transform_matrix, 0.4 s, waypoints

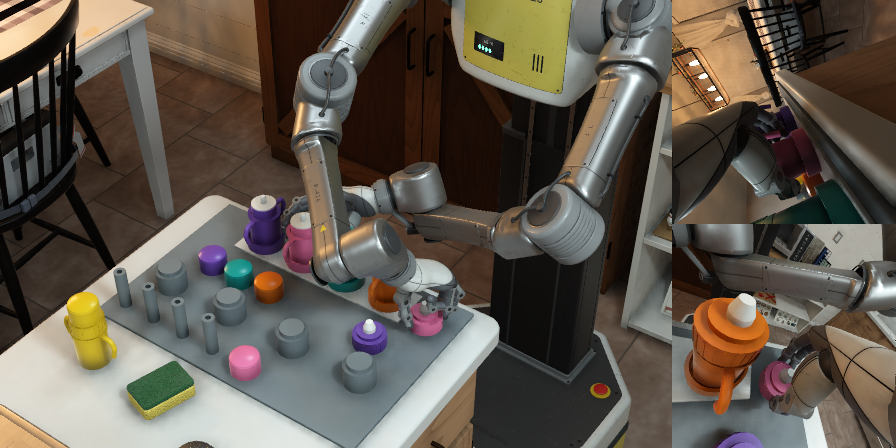R 554 119 38, 0 0 -100, -91 42 0, 49, tips 13 18 134, 27 83 135, 6 83 135, -11 44 68. L 543 -155 54, 94 -12 -32, 12 99 0, 69, tips 12 -9 134, 25 -93 135, 7 -94 135, -11 -94 131. Base. Camera 1700 908 1366, -59 -51 -63, -63 77 -3
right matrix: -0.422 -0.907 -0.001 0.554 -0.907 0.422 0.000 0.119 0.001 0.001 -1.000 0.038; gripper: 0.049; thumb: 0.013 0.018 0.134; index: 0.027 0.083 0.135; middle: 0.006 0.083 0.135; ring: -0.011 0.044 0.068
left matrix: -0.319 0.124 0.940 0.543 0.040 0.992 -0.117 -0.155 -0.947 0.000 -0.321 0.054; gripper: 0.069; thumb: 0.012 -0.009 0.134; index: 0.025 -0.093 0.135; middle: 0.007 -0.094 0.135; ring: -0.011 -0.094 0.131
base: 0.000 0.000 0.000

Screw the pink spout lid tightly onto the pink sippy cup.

right matrix: -0.389 -0.921 0.000 0.555 -0.921 0.389 0.001 0.117 0.000 0.000 -1.000 0.113; gripper: 0.035; thumb: 0.017 0.055 0.123; index: 0.023 0.062 0.131; middle: 0.006 0.063 0.129; ring: -0.011 0.045 0.062
left matrix: -0.319 0.125 0.939 0.544 0.040 0.992 -0.118 -0.156 -0.947 0.000 -0.322 0.054; index: 0.025 -0.094 0.135
